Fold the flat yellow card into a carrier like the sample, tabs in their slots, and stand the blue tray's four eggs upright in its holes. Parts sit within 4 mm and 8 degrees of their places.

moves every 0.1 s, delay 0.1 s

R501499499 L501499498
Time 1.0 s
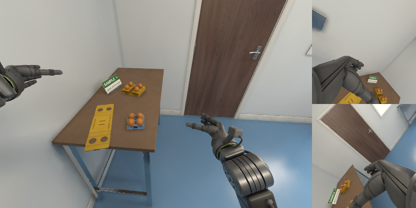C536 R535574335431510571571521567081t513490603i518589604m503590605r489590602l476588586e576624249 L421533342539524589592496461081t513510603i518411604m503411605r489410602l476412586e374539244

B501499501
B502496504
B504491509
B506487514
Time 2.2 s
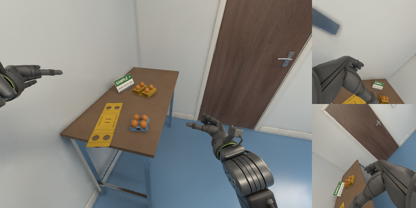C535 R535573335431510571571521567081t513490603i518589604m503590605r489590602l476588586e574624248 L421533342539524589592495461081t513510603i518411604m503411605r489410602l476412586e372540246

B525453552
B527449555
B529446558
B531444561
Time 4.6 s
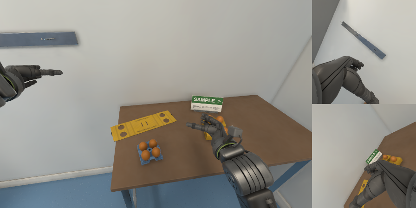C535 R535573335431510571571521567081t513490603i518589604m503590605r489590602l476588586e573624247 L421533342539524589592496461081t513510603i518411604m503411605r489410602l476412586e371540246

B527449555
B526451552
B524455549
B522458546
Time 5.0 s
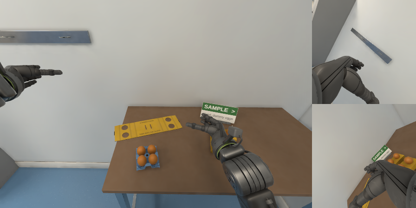C535 R535573335431510571571521567081t513490603i518589604m503590605r489590602l476588586e575624250 L421533342539524589592496461081t513510603i518411604m503411605r489410602l476412586e373539244

B520462541
B518465537
B516470533
B514473529
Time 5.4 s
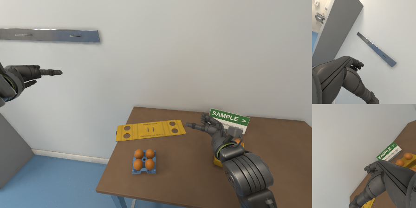C536 R535574335431510571571521567081t513490603i518589604m503590605r489590602l476588586e574624248 L421533342539524589592496461081t513510603i518411604m503411605r489410602l476412586e372539245

B511478524
B509482519
B507486515
B505490510
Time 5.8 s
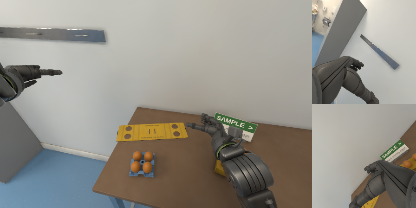C536 R535574335431510571571521567081t513490603i518589604m503590605r489590602l476588586e574624249 L421533342539524589592496461081t513510603i518411604m503411605r489410602l476412586e372539244

B502495506
hold
hold
hold
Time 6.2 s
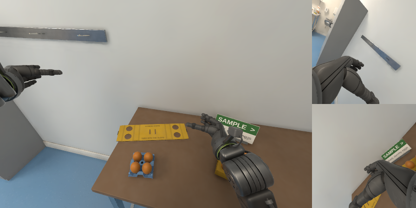C536 R535573335431510571571521567081t513490603i518589604m503590605r489590602l476588586e575624249 L421533342539524589592496461081t513510603i518411604m503411605r489410602l476412586e373539244

hold
hold
hold
hold
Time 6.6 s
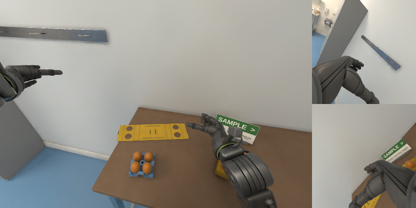C536 R535574335431510571571521567081t513490603i518589604m503590605r489590602l476588586e576624249 L421533342539524589592496461081t513510603i518411604m503411605r489410602l476412586e374539244

hold
Rm500499500
Ri498500500m500487500r500493501l500499501
Ri497500500m500460488r500468497l501483506
Ri496500500m501454471r501447475l505456499
Ri497500500m502465461r502455458l506448476
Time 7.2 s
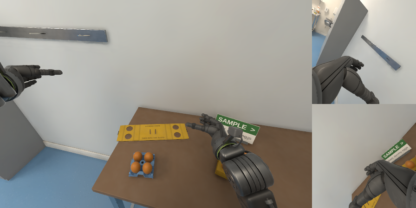C536 R535573335431510571571521567078t513490603i516589604m503572604r489578603l477583588e576624249 L421533342539524589592496461081t513510603i518411604m503411605r489410602l476412586e374539244

Rm502485470r501478462l504466460
Rl501489469
Rm500499495l500501486
Rm500500498r501500498l500500496
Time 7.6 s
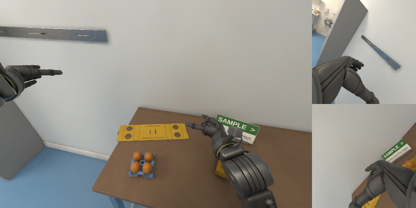C535 R535573335431510571571521567061t513489603i513589604m505537564r491533561l482532555e576624249 L421533342539524589592495461081t513510603i518411604m503411605r489410602l476412586e374539244

Rr500500498l500500497 Lm500501500
Rr500500496 Li498500500m500513500r500507501l500501501
Li497500500m500540488r500532497l501517506
Li496500500m501546471r501553476l505544499
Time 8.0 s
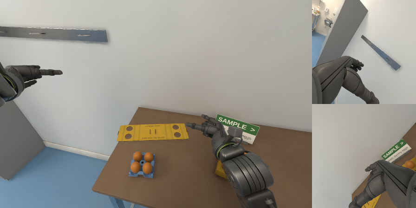C536 R535573335431510571571521567061t513489603i513589604m505537562r491533556l482533550e576624249 L421533342539524589592495461081t513510603i517411604m503419605r489415603l476413586e374539244

Li497500500m502535461r502546460l506552476
Lm502515470r501522459l504534460
Lm501504485l501511469
Lr500500493l500499486
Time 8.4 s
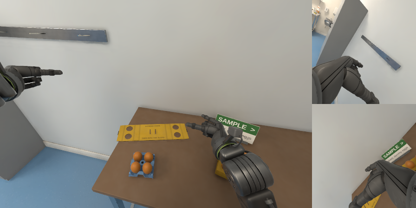C535 R535573335431510571571521567061t513489603i513589604m505537562r491533555l482533550e576624249 L421533342539524589592495461061t513510603i513411604m505463565r491467561l482468559e374539244

Lm500500498r500500498l500500496
R494503501499495497500 L502495503500504495500t500495501i500505501r500500498l501500497
R481509504498485492500 L503488512500511487500t500491500i499510499
R468515506496475487500 L503483524500518480500t500489495i500512494
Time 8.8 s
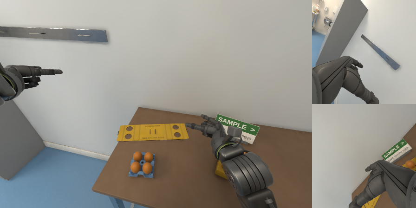C535 R534574335429511569570520568061t513489603i513589604m505537562r491533555l482533550e576624250 L421532343541523588591493459056t513508604i513415605m505463562r491467556l482467551e374539244

R460519508495469484500 L502481535501523478500t500492495i500506495
R456522508494466482500 L501491543501524483500t500495494i500504494
R456524507495464481500 L502507549500522493500t500497498i500501500
R457525505496464479500 L506525549499519504500t500495500i500505499m500500499r500500499l500500499
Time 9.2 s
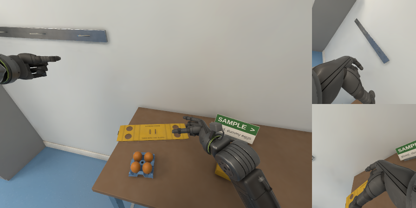C535 R520581337414528542547514587061t513489603i513589604m505537562r491533555l482533550e583619256 L422527354565512575575475439040t513497598i513425598m505463562r491467555l482467550e373548250

R460526503497464479500 L511537545497515513500t500499499i500500499m500501500r501500500
R464527501499464478500 L516545538496512519500t500496499i500503499m500500499r500500499
R468528500500465478500 L517549531495510522500t500496499i500503500m500500497r500500498l500500498
R471530501502465477500 L517552526495510523500i500504500m500500497
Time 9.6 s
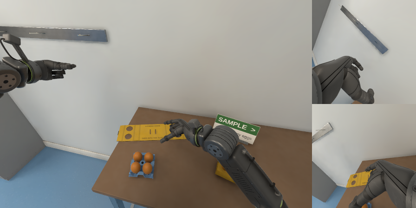C536 R507591337414550506512510599061t513489603i513589604m505537562r491533555l482533550e588610266 L425540368575524562566482427035t513493598i513428598m505464561r492467555l482467549e379565265

R475531503504465477500 L517554523494510524500m500500497r500500497l501500498
R479532505506466477500 L517556519493510525500t500505499i500495500m500500503r500500502l500500502
R484533508508466477500 L518557516492510526500i500495499r500500502l500500501
R489532512511468477500 L518557512492511527500t500504499l500500502
